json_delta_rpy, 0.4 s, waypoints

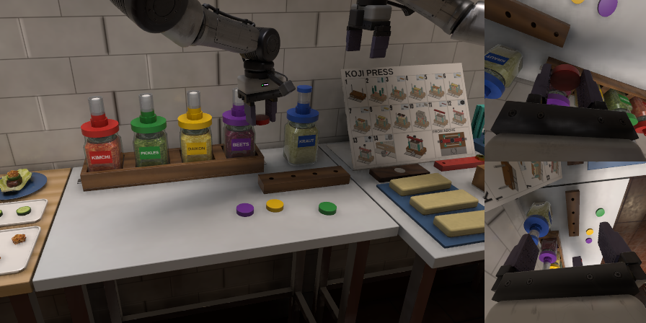R 160 -60 350, 0 1 -100, -98 17 1, 94. L 200 216 205, 0 -5 -100, 9 99 -5, 42. Base. Camera -560 677 515, 79 -43 -44, -47 -88 0

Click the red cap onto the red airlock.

{"right": {"position": {"x": -0.1, "y": -0.2, "z": -0.1}, "rotation": {"roll": -0.1, "pitch": 0.0, "yaw": 0.0}}, "left": {"position": {"x": 87.4, "y": 120.1, "z": 41.5}, "rotation": {"roll": -1.6, "pitch": 0.3, "yaw": 0.0}, "grip": 0.35}, "base": {"forward": 0.0, "left": -0.1, "turn_left": 0.0}}
